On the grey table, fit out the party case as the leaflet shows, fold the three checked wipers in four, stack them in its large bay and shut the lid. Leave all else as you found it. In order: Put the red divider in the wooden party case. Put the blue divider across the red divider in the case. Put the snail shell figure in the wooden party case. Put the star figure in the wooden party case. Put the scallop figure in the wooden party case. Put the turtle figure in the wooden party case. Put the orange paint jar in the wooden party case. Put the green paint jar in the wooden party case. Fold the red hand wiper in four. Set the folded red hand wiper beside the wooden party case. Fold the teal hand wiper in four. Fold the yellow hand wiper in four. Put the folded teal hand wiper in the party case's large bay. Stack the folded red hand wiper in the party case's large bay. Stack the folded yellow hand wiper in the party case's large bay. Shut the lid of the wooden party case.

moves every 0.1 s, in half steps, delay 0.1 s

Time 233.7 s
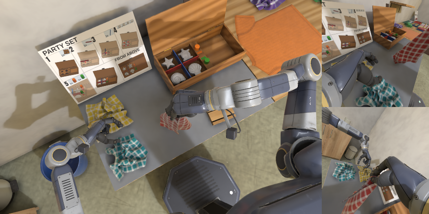C572 R508659295462593500407462499000t514538625i524548625m508549627r490543556l478542551e615650332 L454699288571570498497500400045t515483624i524423626m506423625r490460566l478461560e438670189

R498500507 L496498508 B496500500
R495498510 L493498511 B493499500
R493498511 L492498513e495492518 B490498500
R490498516 L490498516 B488498500
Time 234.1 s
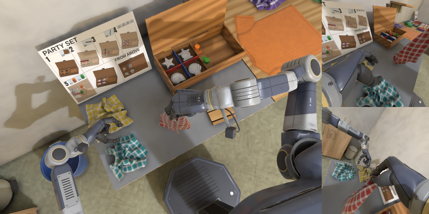C572 R508659295462593500407462499000t514538625i524548625m508549627r490543556l478542551e616651330 L454699289571570498497500400045t515483624i524423626m506423625r490460566l478461560e439670190

R488498521 L490498520 B487499500
R486500521 L486498521 B486499500
R484500522 L485500524 B486498500
R486500523 L485498524 B486498500
